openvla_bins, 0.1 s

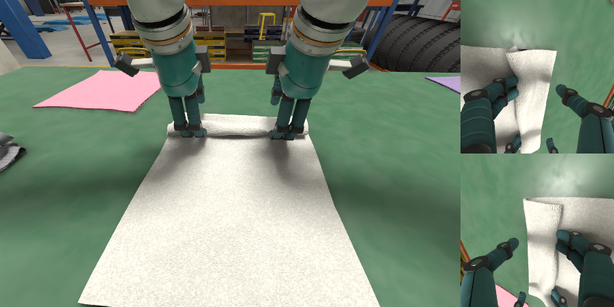R 90 -74 340, -4 39 92, -1 92 -39, 60, tips 0 -39 145, 12 38 146, -12 38 147. L -62 -78 344, 6 39 92, 3 -92 39, 60, tips 0 39 145, 12 -38 147, -12 -38 146. Base. Head 0 43. Camera 1037, 0 -73 -68

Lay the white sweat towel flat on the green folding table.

128 127 129 128 128 128 121 128 128 128 128 128 128 128 128 128 129 127 129 128 128 128 122 128 128 128 128 128 128 128 128 128 128 128 128 128 128
